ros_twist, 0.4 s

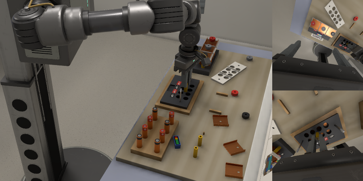R 512 0 80, 0 0 -100, -47 -88 0, 12. L 546 271 277, 0 0 -100, 0 -100 0, 110. Base. Camera 526 -1225 949, -13 79 -60, 99 16 -1

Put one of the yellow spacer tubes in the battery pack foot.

right_twist: {linear: {x: 0.000, y: 0.000, z: 0.009}, angular: {x: 0.00, y: 0.00, z: 0.00}}
right_gripper: {position: 0.027}
left_twist: {linear: {x: 0.000, y: 0.000, z: 0.000}, angular: {x: 0.00, y: 0.00, z: 0.00}}
left_gripper: {position: 0.110}
cmd_vel: {linear: {x: 0.000, y: 0.000}, angular: {z: 0.000}}
